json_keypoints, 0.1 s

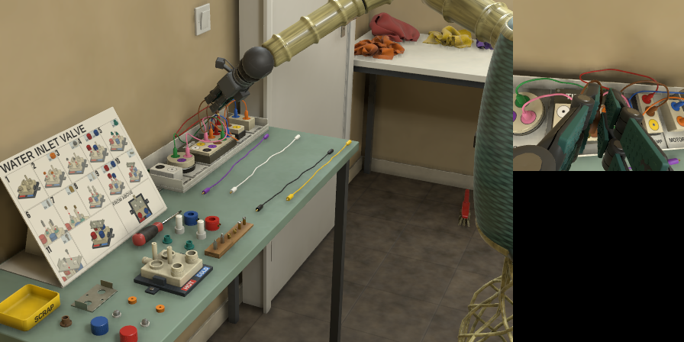R 992 -260 186, 72 -23 -66, -28 -96 2, 10. Base. Camera -23 1583 906, 39 -82 -41, -90 -43 0
{"arm": {"points": [905.7, -233.1, 264.9, 996.0, -245.9, 185.5, 987.6, -274.7, 186.2]}, "base": [0.0, 0.0, 0.000]}

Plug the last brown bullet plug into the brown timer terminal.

{"arm": {"points": [890.4, -245.7, 232.5, 994.5, -261.4, 174.1, 990.0, -280.8, 174.6]}}
